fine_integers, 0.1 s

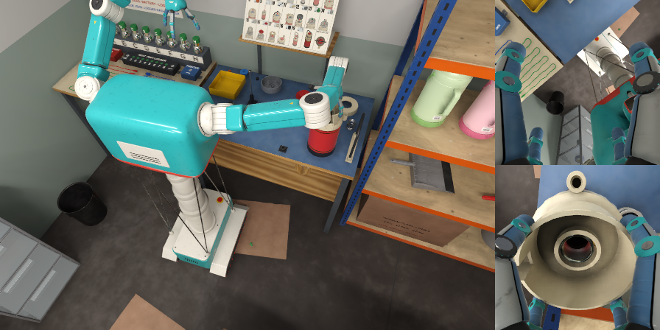R 371 -604 1041, 0 -1 -100, 82 -57 0, 113, tips 0 -64 124, 63 0 124, 0 63 124, -63 0 124. L 375 33 1339, -1 0 -100, 0 -100 0, 126, tips 0 73 123, 73 0 123, 0 -73 123, -73 0 123. Base. Camera -633 -616 2019, 52 22 -82, 30 -95 -6
37138,-60421,104104,27774,14553,-94,11304,0,-6363,12361,6329,0,12413,0,6281,12359,-6289,0,12426,37474,3302,133946,31381,-50,-110,12610,0,7270,12313,7279,0,12308,0,-7278,12309,-7279,0,12309,0,0,0

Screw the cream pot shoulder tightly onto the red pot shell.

37199,-60367,103730,29357,10480,-114,9810,0,-2747,12260,1000,0,11691,0,805,11544,-946,0,11685,37483,3307,133930,31381,-52,-103,12610,0,7273,12311,7279,0,12308,0,-7278,12309,-7280,0,12308,0,-2,1
